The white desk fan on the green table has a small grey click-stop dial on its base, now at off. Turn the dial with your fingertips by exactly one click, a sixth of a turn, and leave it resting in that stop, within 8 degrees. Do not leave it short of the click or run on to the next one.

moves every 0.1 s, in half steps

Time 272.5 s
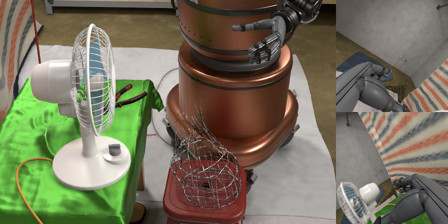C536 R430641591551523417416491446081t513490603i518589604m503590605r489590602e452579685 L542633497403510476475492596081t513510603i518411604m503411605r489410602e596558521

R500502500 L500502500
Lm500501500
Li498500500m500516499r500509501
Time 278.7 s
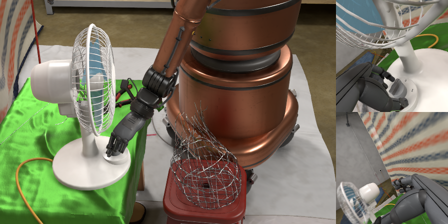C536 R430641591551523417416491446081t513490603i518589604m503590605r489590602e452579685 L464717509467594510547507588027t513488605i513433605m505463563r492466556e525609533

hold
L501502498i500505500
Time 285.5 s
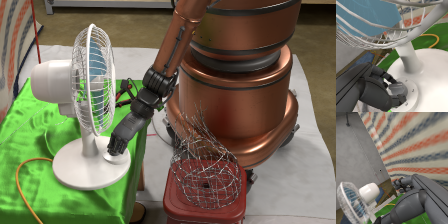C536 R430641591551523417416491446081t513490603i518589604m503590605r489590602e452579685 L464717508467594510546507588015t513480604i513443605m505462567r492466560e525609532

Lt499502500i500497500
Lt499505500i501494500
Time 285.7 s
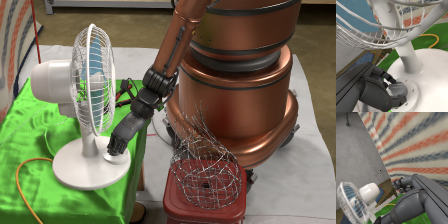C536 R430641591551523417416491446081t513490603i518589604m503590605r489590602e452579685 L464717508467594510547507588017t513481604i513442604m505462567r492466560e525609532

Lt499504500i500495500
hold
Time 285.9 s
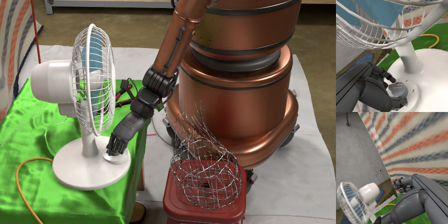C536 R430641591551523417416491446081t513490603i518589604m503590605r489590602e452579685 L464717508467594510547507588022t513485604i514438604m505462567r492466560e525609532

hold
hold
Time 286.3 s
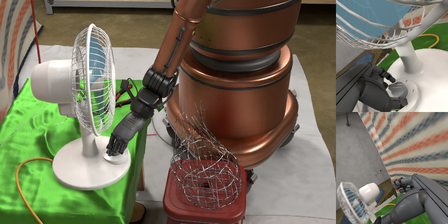C536 R430641591551523417416491446081t513490603i518589604m503590605r489590602e452579685 L464717508467594510547507588023t513485604i513437604m505462567r492466560e525609532

Lt500499500m500502496r500501495
hold
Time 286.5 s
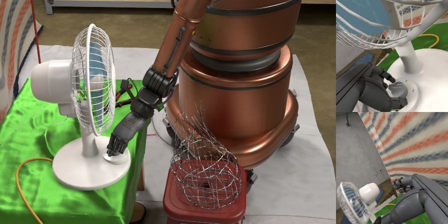C536 R430641591551523417416491446081t513490603i518589604m503590605r489590602e452579685 L464717508467594510547507588022t513485604i512437605m505463563r492466557e525609532

hold
Lt500512500i500488500m500500499
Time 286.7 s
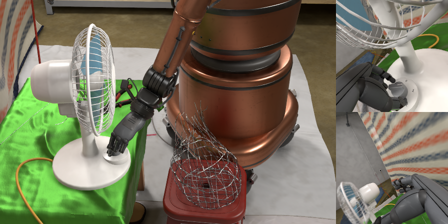C536 R430641591551523417416491446081t513490603i518589604m503590605r489590602e452579685 L464717508467594510547507588022t513485604i512437605m505464563r492467556e525609532

L503502499t500523500i500477500
L504500500
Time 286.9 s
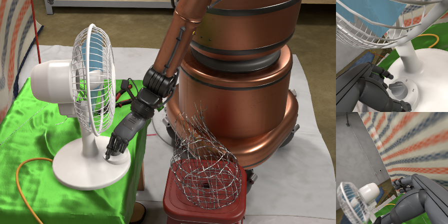C536 R430641591551523417416491446081t513490603i518589604m503590605r489590602e452579685 L464717508467594510547507588039t513495605i512424606m505463562r492467556e525609532

L507496500499500502500
L512494500497502501500
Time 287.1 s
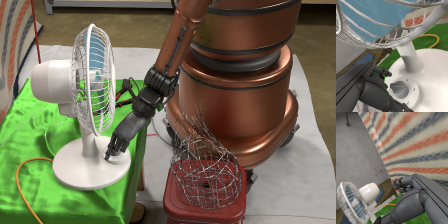C536 R430641591551523417416491446081t513490603i518589604m503590605r489590602e452579685 L465717508466594510547508588055t513507604i512416605m505463562r492467556e526608532

L518490502494502501500
L527486503492504502500
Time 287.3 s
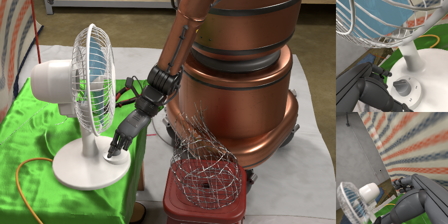C536 R430641591551523417416491446081t513490603i518589604m503590605r489590602e452579685 L467715509466594507548510587055t513507604i512416605m505463562r492467556e527606530

L533482507490504501500
L541478510490504501500
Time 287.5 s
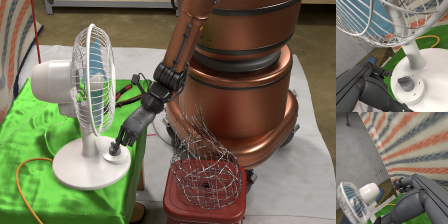C536 R430641591551523417416491446081t513490603i518589604m503590605r489590602e452579685 L470713509466594505549513586055t513507604i512416605m505463562r492467556e528604529

L548476514490506501500
L550474518489506502500
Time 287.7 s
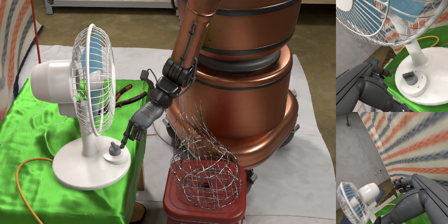C536 R430641591551523417416491446081t513490603i518589604m503590605r489590602e452579685 L477710511466594501551517584055t513507604i512416605m505463562r492467556e530601526

L548472521489506502500
L544476521490504501500
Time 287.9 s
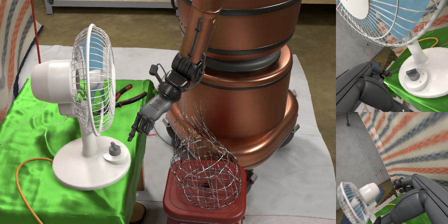C536 R430641591551523417416491446081t513490603i518589604m503590605r489590602e452579685 L482706513465594498552521583055t513507604i512416605m505463562r492467556e532598524

L536482518493504500500
L525490513494504501500
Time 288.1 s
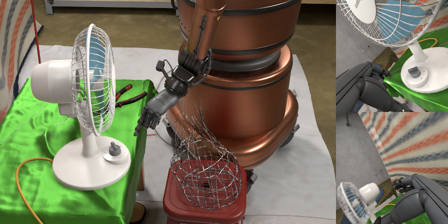C536 R430641591551523417416491446081t513490603i518589604m503590605r489590602e452579685 L486704515465594496553523581055t513507604i512416605m505463562r492467556e533596523

L516494508
L509498504
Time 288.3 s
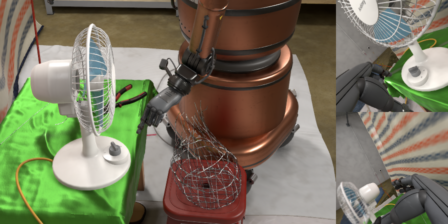C536 R430641591551523417416491446081t513490603i518589604m503590605r489590602e452579685 L487704516464593496554524581055t513507604i512416605m505463562r492467556e534596523

hold
L500502500
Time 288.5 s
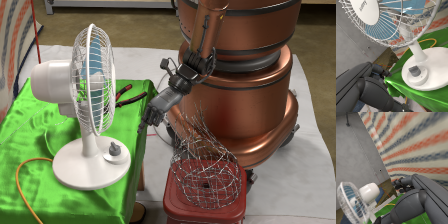C536 R430641591551523417416491446081t513490603i518589604m503590605r489590602e452579685 L487704516464593496554524581055t513507604i512416605m505463562r492467556e534595522

hold
hold
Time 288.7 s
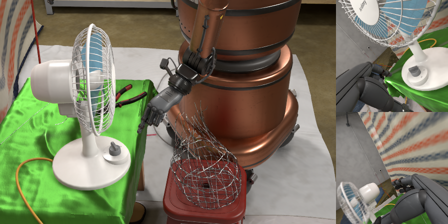C536 R430641591551523417416491446081t513490603i518589604m503590605r489590602e452579685 L487704516464593496554524581055t513507604i512416605m505463562r492467556e534595522

hold
hold
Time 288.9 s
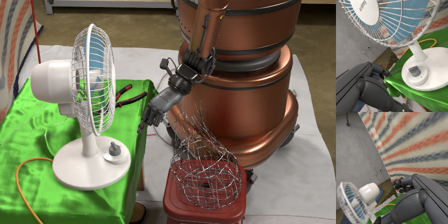C536 R430641591551523417416491446081t513490603i518589604m503590605r489590602e452579685 L487704516464593496554524581055t513507604i512416605m505463562r492467556e534595522

hold
hold
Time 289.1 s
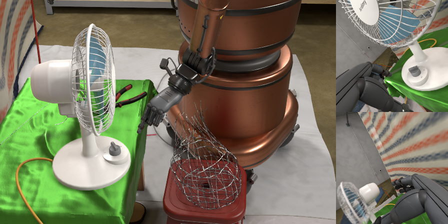C536 R430641591551523417416491446081t513490603i518589604m503590605r489590602e452579685 L487704516464593496554524581055t513507604i512416605m505463562r492467556e534595522

hold
hold
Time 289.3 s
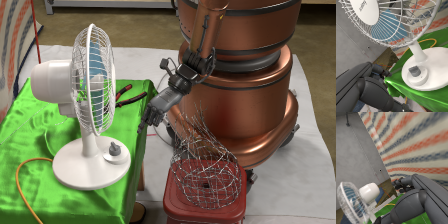C536 R430641591551523417416491446081t513490603i518589604m503590605r489590602e452579685 L487704516464593496554524581055t513507604i512416605m505463562r492467556e534595522

hold
hold
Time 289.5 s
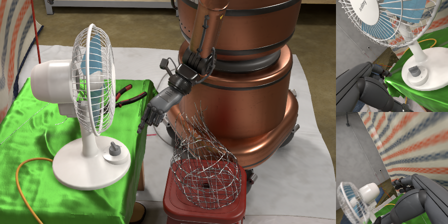C536 R430641591551523417416491446081t513490603i518589604m503590605r489590602e452579685 L487704516464593496554524581055t513507604i512416605m505463562r492467556e534595522

hold
hold
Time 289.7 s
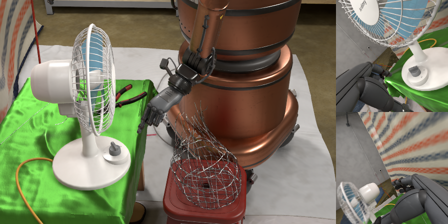C536 R430641591551523417416491446081t513490603i518589604m503590605r489590602e452579685 L487704516464593496554524581055t513507604i512416605m505463562r492467556e534595522

hold
hold
